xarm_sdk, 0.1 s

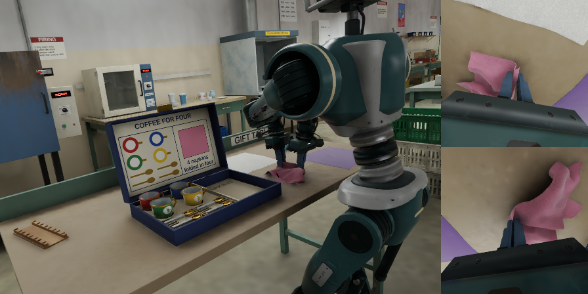R 330 -165 32, 19 -1 -98, 3 100 0, 2. L 421 -163 31, -17 1 -98, -2 -100 -1, 11. Base. Camera -413 866 449, 74 -62 -24, -66 -75 -10
right.set_servo_cartesian([330.4, -164.9, 31.8, -179.7, 10.9, 178.5])
right.set_gripper_position(16)
left.set_servo_cartesian([421.5, -163.3, 31.1, -179.6, 10.0, -1.1])
left.set_gripper_position(88)
base.move(0.0, 0.0, 0.0)

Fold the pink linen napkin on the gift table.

right.set_servo_cartesian([329.9, -164.7, 31.7, -179.7, 10.9, 178.5])
right.set_gripper_position(41)
left.set_servo_cartesian([421.4, -163.2, 31.2, -179.5, 10.0, -1.1])
left.set_gripper_position(45)
base.move(0.0, 0.2, 0.0)
